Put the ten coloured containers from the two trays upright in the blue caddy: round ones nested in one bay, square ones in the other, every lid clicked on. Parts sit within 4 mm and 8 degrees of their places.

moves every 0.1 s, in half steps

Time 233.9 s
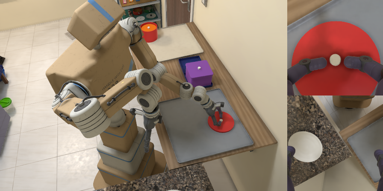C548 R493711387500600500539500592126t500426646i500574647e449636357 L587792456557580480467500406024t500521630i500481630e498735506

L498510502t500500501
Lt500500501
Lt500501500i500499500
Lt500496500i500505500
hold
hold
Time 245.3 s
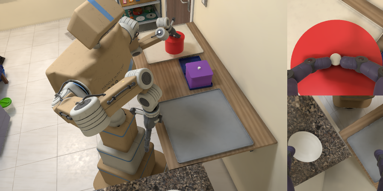C548 R493711388500600500539500592126t500426646i500574647e450636357 L535756617536580549581500441012t500515630i500487631e464738570

L560498413500530500500
L563498412498530500500
L562500414498530498500
L562500414498530498500
L560500415500530498500
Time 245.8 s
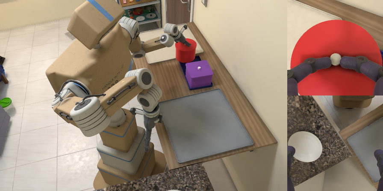C548 R493711388500600500539500592126t500426646i500574647e450636357 L553758593547580537561501421012t500515630i500487631e470740567

L554500424500526500500
L539504443498520500500
L524506464498514498500
L510502482
hold
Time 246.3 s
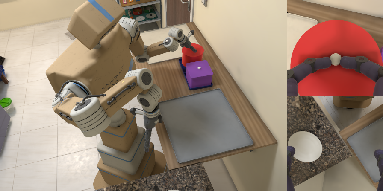C548 R493711387500600500539500592126t500426646i500574647e450636357 L562760582552580531551500414012t500515630i500487631e477743559

hold
hold
hold
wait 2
L496512499
L496530499
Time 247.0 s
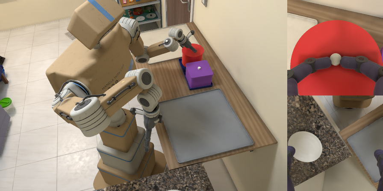C548 R493711388500600500539500592126t500426646i500574647e450636357 L562761583552580531550500414012t500515630i500487631e477744557

L496530499
L496524499
L496516499
L496510499
hold
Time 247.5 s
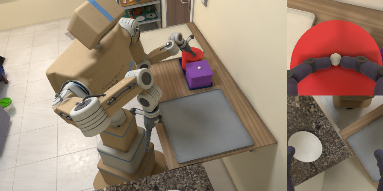C548 R493711387500600500539500592126t500426646i500574647e450636357 L562768582552580530550500414012t500515630i500487631e477747543

L496498499t500492495i500514491
L498496500t500497499i500505498
L498494500t500501500i500499500
Lt500503500i500497500
Lt500505500i500495500
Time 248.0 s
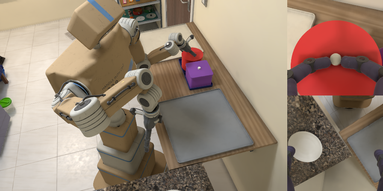C548 R493711387500600500539500592126t500426646i500574647e450636357 L562768582552580531550500414014t500516630i500486631e477747544

Lt500508500i500491499
Lt500505500i500493500
Lt500502500i500496500
L498494502
L495476505t500499500
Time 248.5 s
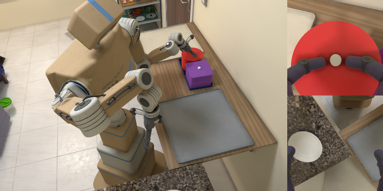C548 R493711387500600500539500592126t500426646i500574647e450636357 L562768582552580531550500414029t500523630i500478631e477747544

L492456510500496498500t500504500i500495500
L479446528503490495500t500512504i500483509
L467440548504486493500t500515511i500480514
L458438558504482493500t500515513i500485512
L457440562506480493500
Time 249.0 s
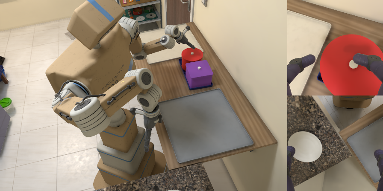C548 R493711388500600500539500592126t500426646i500574647e450636357 L557756590553577537557500418059t500536638i500460642e471740566

L462444559508482494500e475462566
L466452552506484493500e478468551
L472466541503486495500
L479480528505490497500t500501500
L488490516
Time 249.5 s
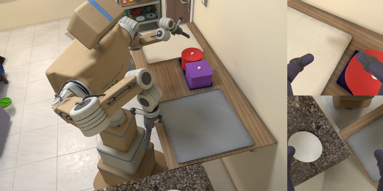C548 R493711388500600500539500592126t500426646i500574647e450636357 L548744605550571549570500428069t500543644i500457645e466733578

hold
L496496499
hold
hold
hold
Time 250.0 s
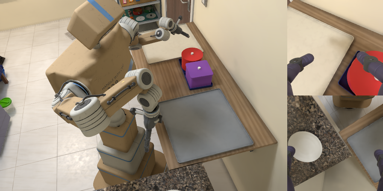C548 R493711388500600500539500592126t500426646i500574647e450636357 L547743606550571549570500429070t500543645i500457645e465733578

hold
hold
hold
hold
hold
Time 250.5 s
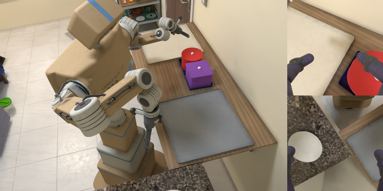C548 R493711388500600500539500592126t500426646i500574647e450636357 L547743606550571549570500429070t500543645i500457645e465733578

done
